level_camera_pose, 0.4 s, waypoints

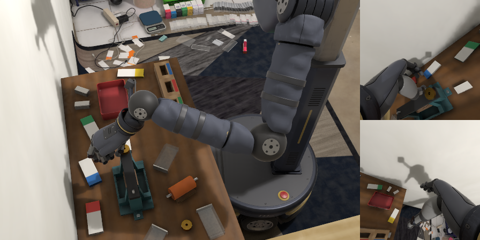R -194 626 985, 0 100 0, -100 0 -1, 96, tips 15 -12 123, 21 106 124, 4 106 125, -13 107 122, -28 104 102. L -195 919 606, 0 100 0, 97 0 23, 30, tips 14 -28 123, 24 -73 126, 6 -73 125, -10 -40 66, -21 -39 60. Camera 1029, 0 79 62, 100 1 0
R452657496500600500400500499096t500500500i500500500m500500500r500500500l500500500 L451730402500600500597500523030t500500500i500500500m500500500r500500500l500500500

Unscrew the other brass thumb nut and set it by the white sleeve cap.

L458730405501600500597499523043t503514502i500499500m500499500l500500499
